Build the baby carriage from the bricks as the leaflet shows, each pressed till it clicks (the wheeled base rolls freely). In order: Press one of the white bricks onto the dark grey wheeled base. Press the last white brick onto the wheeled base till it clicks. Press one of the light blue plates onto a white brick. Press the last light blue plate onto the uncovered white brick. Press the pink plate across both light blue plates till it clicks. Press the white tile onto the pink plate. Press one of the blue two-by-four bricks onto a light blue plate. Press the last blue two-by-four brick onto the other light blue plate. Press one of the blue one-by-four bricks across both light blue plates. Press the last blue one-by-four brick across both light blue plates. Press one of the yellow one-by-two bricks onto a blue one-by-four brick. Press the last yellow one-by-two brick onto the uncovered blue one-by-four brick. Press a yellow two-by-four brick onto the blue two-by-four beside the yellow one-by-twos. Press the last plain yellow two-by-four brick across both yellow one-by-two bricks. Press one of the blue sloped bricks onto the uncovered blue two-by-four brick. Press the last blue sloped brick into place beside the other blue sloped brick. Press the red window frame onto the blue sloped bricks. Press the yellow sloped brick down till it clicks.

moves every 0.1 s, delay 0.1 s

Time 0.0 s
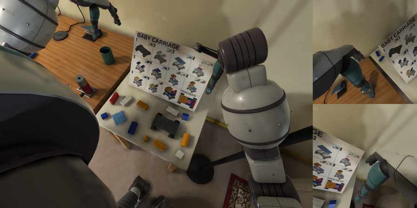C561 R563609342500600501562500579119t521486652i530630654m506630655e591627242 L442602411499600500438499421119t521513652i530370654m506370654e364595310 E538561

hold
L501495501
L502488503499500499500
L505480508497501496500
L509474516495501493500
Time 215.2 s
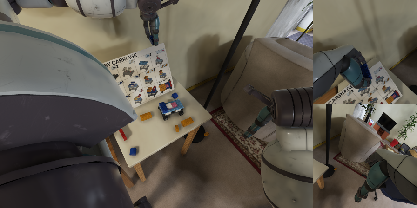C553 R597612312500600500585500552119t521486652i530630654m506630655e588629208 L500593423512599504531500405057t522481653i530403654m505402654e389527363 E558553

L536511461
L534514460500499500500
L530518459
L528522459
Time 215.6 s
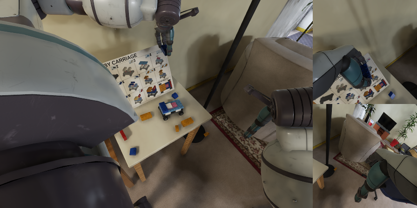C553 R597612312500600500585500552119t521486652i530630654m506630655e588629208 L514598407512599504533500405057t522481653i530403654m505402654e401533372 E558553

L525525459
L523529459499499500500
L520533461
L518536464e532522511
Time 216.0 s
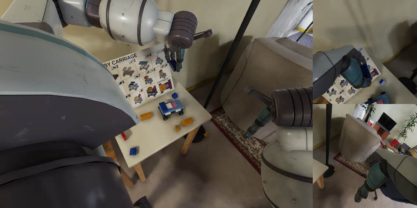C553 R597612312500600501585500552119t521486652i530630654m506630655e588629208 L525609390512599504534500406057t522481653i530403654m505402654e413541378 E558553

L516540468499499501500e532523510
L514542471e531523508
L511547475500499500500e526523506
L509549480
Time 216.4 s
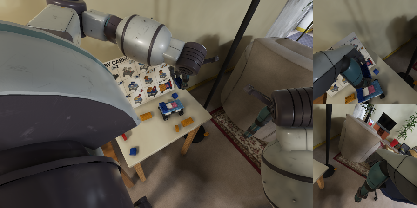C553 R597612312500600501585500552119t521486652i530630654m506630655e588629208 L531626377511599504535500406057t522481653i530403654m505402654e426551383 E558553

L506549486
L504546491
L502537495
L501526498
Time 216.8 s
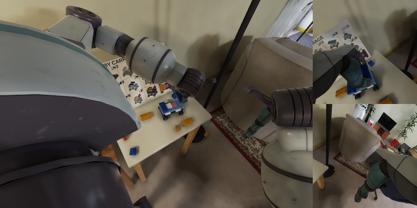C553 R597612312500600501585500552119t521486652i530630654m506630655e588629208 L533646371511599504535500406057t522481653i530403654m505402654e434561383 E558553

L500513500
hold
hold
hold
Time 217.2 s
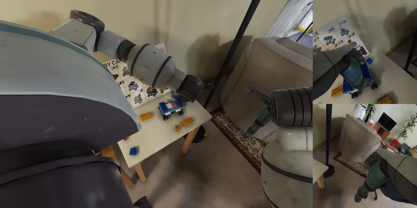C553 R597612312500600501585500552119t521486652i530630654m506630655e588629208 L533651371511599504535500406057t522481653i530403654m505402654e436564383 E558553

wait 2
L501503499
L501505498
L501507499499500500500
L501506500
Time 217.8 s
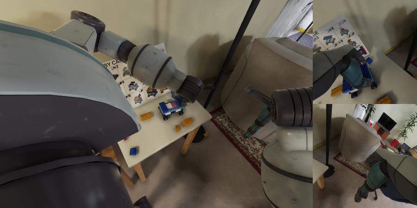C553 R597612312500600501585500552119t521486652i530630654m506630655e588629208 L534652371511599504535500406057t522481653i530403654m505402654e436564383 E558553

L500505500
L500503500
hold
hold
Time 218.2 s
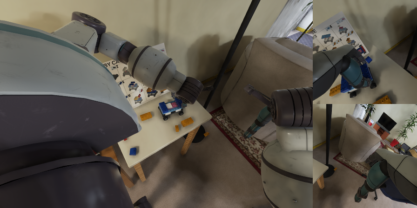C553 R597612312500600501585500552119t521486652i530630654m506630655e588629208 L534654371511599503535499406057t522481653i530403654m505402654e437565383 E558553

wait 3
L498501500501500500500
L497501500
L498502499501501500500
L499502500
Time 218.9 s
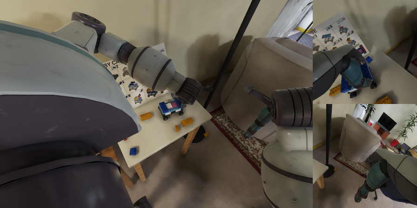C553 R597612312500600501585500552119t521486652i530630654m506630655e588629208 L533654371511599504535500406057t522481653i530403654m505402654e436565383 E558553

L500502499
L500502499
hold
hold
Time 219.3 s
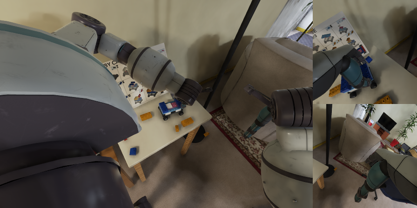C553 R597612312500600501585500552119t521486652i530630654m506630655e588629208 L533655371512599505534500406057t522480653i530403655m505402654e436566383 E558553

L500505500
L500507500
L500508500
L500510500
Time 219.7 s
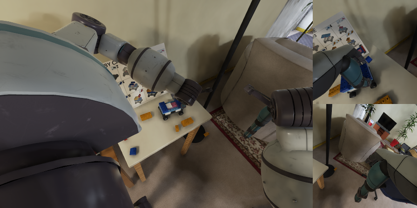C553 R597612312500600501585500552119t521486652i530630654m506630655e589629209 L533655371512599505534500406057t522480653i530403654m505402654e436566383 E558553

L500512500
L500512500
L500510500
hold
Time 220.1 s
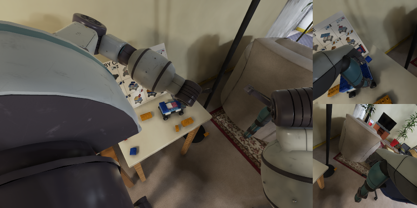C553 R597612312500600501585500552119t521486652i530630654m506630655e589629209 L533656371512599505534501406057t522480653i530403654m505402654e437566383 E558553

hold
L500513500
L500516500e506504500
L499516500
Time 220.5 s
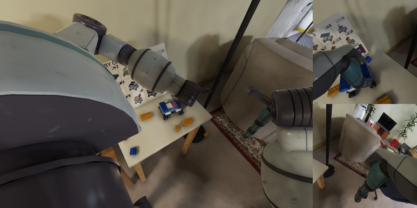C553 R597612312500600501585500552119t521486652i530630654m506630655e589629209 L534657371512599505534501406057t522480653i530403654m505402654e437567383 E558553

hold
hold
hold
hold
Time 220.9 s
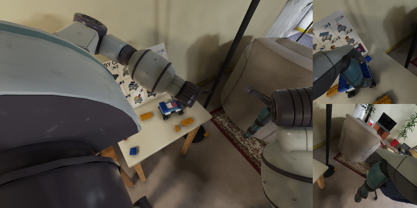C553 R597612312500600501585500552119t521486652i530630654m506630655e589629209 L533658371512599505534501406057t522480653i530403654m505403654e437566383 E558553

hold
L500507500
L500505500
L500504500
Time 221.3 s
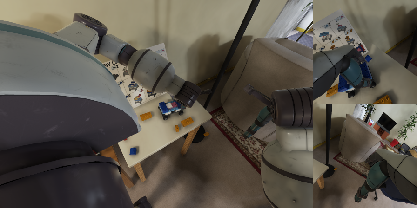C553 R597612312500600501585500552119t521486652i530630654m506630655e589629209 L533658371512599505534501406057t522481653i530403654m505403654e437566383 E558553

L500502500
hold
hold
hold
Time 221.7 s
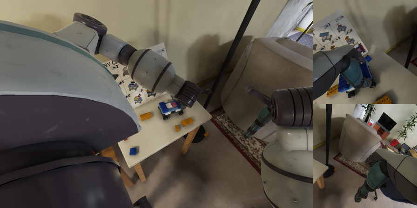C553 R597612312500600501585500552119t521486652i530630654m506630655e588629208 L533657371512599505534501406057t522481653i530403654m505403654e437566383 E558553

Lt501478497i500514498m501508499
Lt500493500i500505500m500503500
Lt500501500i500499500m499500500
Lm500499500
Li500499500
Lt500500499m500499500
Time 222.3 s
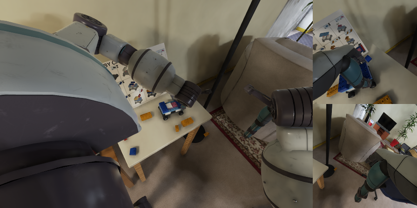C553 R597612312500600501585500552119t521486652i530630654m506630655e588629208 L533658371512599505534500406061t522483653i530401655m505401655e437566383 E558553

Lt500502500i500497500m500497500
Lt500507500i500493500m500493500
Lt500507501i500493500
Lt500504500i500497500m500497500
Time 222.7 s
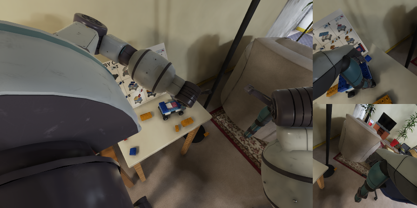C553 R597612312500600501585500552119t521486652i530630654m506630655e588629208 L533658371511599505534500406067t522485653i530398655m505398655e437566382 E558553

hold
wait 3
L500499500
L500495500
L499490500
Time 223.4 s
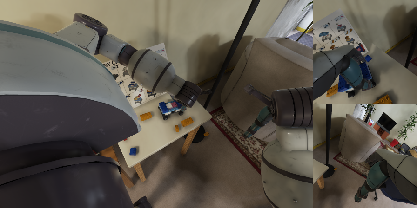C553 R597612312500600501585500552119t521486652i530630654m506630655e588629208 L533658371511599505534500406074t522489653i530394655m505394655e437566382 E558553

L499486500
L500484500
L500485500
L500489500
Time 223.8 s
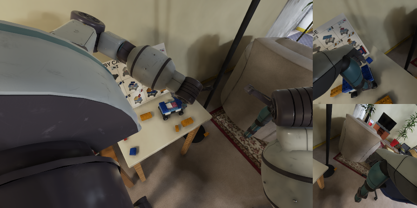C553 R597612312500600501585500552119t521486652i530630654m506630655e588629208 L533652371512599505534500406074t522489653i530394655m505394655e436564383 E558553

L500494500
hold
hold
hold
L499492502t500495500i500503500m500504500
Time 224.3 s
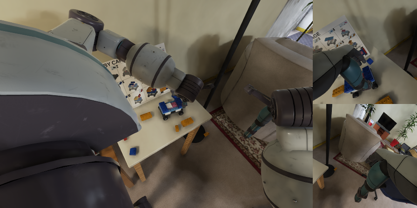C553 R597612312500600501585500552119t521486652i530630654m506630655e588629208 L533649371511599505534500406074t522489653i530394655m505394655e435563383 E558553

L497484505500501500500t500491500i500507500m500507500
L491474513500504500500t500489500i500510500m500510500
L485469521499508501500t500489500i500511500m500511500
L481466528499512501500t500490500i500511500m500511500
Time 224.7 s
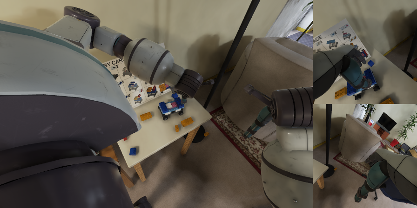C553 R597612312500600501585500552119t521486652i530630654m506630655e588629208 L531643373511599504532500405060t522482653i530401655m505401655e431559383 E558553

L480467530499516500500t499491500i500511500m500511500
L479469531499519500500t499492500i500511500m500510500
L478470531499519500500t500492500i500505500m500506500
L477471531499519500500t500498500i500504500m500504500
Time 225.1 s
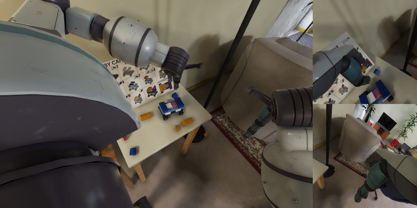C553 R597612312500600501585500552119t521486652i530630654m506630655e588629208 L524630385511599500511499401034t521470653i530415655m505415655e412543378 E558553

L477471531499519500500t500497500
L475472530499519501500i500503499m500502499e457470471
L474472530499519501500t501493499i500506499m500503499
L473473529499519500500t500499500i501500500m501500500
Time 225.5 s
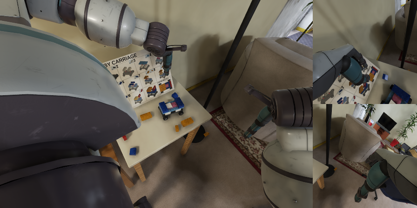C553 R597612312500600501585500552119t521486652i530630654m506630655e588629208 L514618397508600496483498401026t521466653i530419655m505419655e394529367 E558553

L471474528499519500500i500498500m500499500
L469474527499518500500
L468474526499518501500i500499500m500499500
L467476523500519501500e481481476
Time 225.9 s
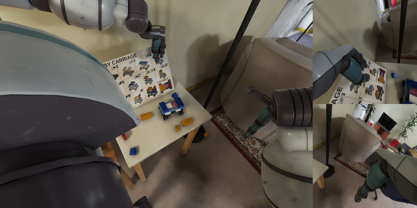C553 R597612312500600501585500552119t521486652i530630654m506630655e588629208 L502607409506600493457496410024t522464653i530420654m506419654e381518355 E558553

L466477521500519501500e482486477
L463478519499519501500e483489478
L461479517499519501500e484494480
L459482513500519501500e483501480
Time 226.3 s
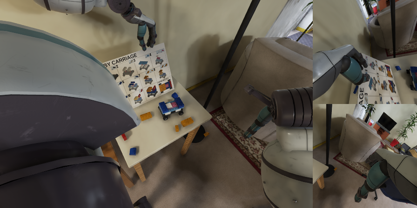C553 R597612312500600501585500552119t521486652i530630654m506630655e588629208 L487597417502600491435494424025t522465653i530419654m506419654e374511346 E558553

L457485509500519501500
L456487505500519502500
L455489503500519502500
L454494499499519502500
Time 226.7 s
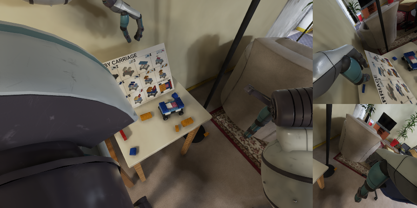C553 R597612312500600501585500552119t521486652i530630654m506630655e588629208 L470589422498600492417494445025t521465653i530419654m506419654e367513337 E558553

L454498496499519502500
L454502492500519502500
L455506490500519502500
L456512488500519503500e490513487
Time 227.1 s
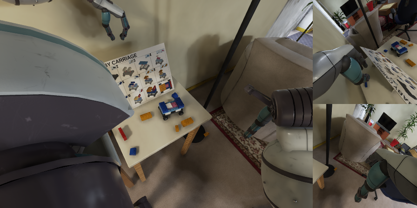C553 R597612312500600501585500552119t521486652i530630654m506630655e588629208 L450588420494600493405492469025t521465653i530419654m506419654e361518330 E558553

L458517486500519503500
L461523486500520503500
L464527486500520503500
L467532486500519502500
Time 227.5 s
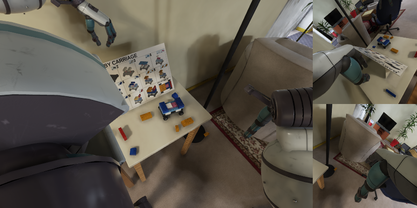C553 R597612312500600501585500552119t521486652i530630654m506630655e589629208 L433594415491600497401491496025t521465653i530419654m506419654e358523325 E558553

L471536487500519502500
L475539489500519502500
L479541490501519502500
L483543492501519502500
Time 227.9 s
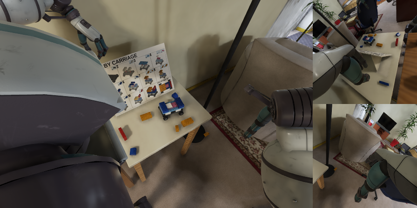C553 R597612312500600501585500552119t521486652i530630654m506630655e589629208 L420608410489599500403489523025t521465653i530419654m506419654e356527323 E558553

L486544494501519502500
L489545496501519502500e507513514
L491547497501518502500
L494547498501519501500
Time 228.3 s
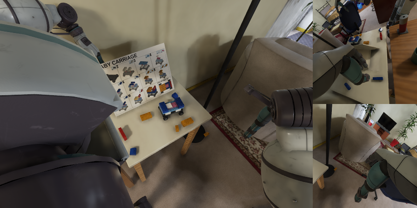C553 R597612312500600501585500552119t521486652i530630654m506630655e588629208 L414627407488599505414487548025t521465653i530419654m506419654e358532327 E558553

L496547499502519501500
L498549501502517501500
L500548502501515501500
L501539502501510500500e513511518
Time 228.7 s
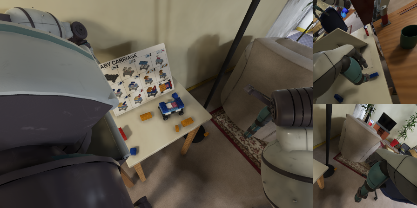C553 R597612312500600501585500552119t521486652i530630654m506630655e588629208 L412647407489599510429485569025t521465653i530419654m506419654e363537335 E558553

L501528502501505500500e509509512
L500520501e506507508
L501515500500501500500e506505508
L500510500e504503505
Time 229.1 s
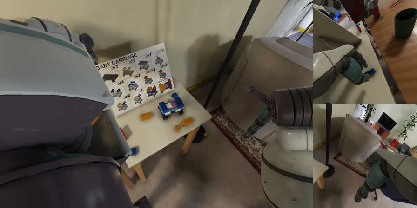C553 R597612312500600501585499552119t521486652i530630654m506630655e589629208 L412661408490599512437485576025t521465653i530419654m506419654e368540342 E558553

Le501501501
hold
hold
L500504499
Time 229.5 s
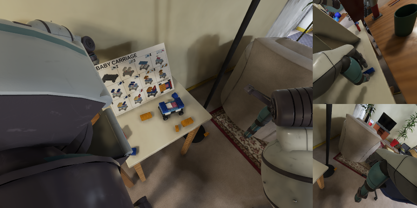C553 R597612312500600501585500552119t521486652i530630654m506630655e588629208 L412663408490599512437485576025t521465653i530419654m506419654e369541343 E558553

L500508500501500501500
L501510500
L500509500
L500507500
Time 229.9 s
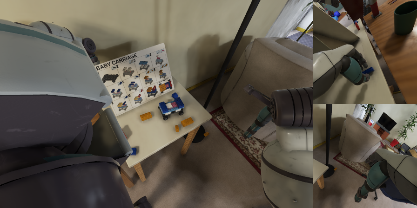C553 R597612312500600501585500552119t521486652i530630654m506630655e588629208 L412666408489599513437484576025t521465653i530419654m506419654e369542344 E558553

L500505500
L500503500
hold
hold
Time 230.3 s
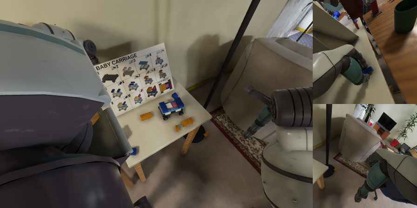C553 R597612312500600501585500552119t521486652i530630654m506630655e588629208 L412668408489599513437484576025t521465653i530419654m506419654e370542345 E558553

Lt500498500m500501500
Lt500495500i500504500m500504500
hold
Lt500496500i500504500m500504500
Lt500496500i500504500m500504500
